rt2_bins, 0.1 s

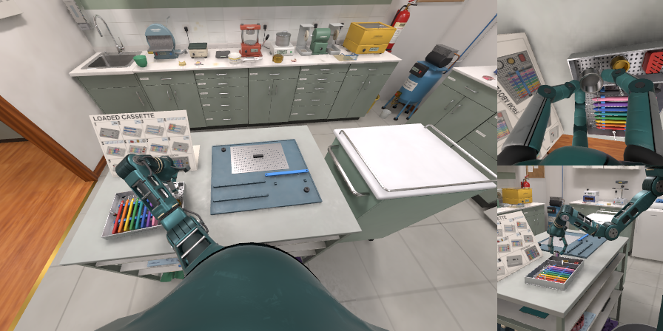R 499 354 78, 13 9 -99, -89 44 -8, 26, tips 0 -8 153, 40 23 153, -8 4 153. Base. Camera 106 3 694, 63 2 -78, 3 -100 0

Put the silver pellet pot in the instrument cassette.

0 128 128 123 128 128 128 236 128 128 128 128 128 128 128 128 128 128 128 128
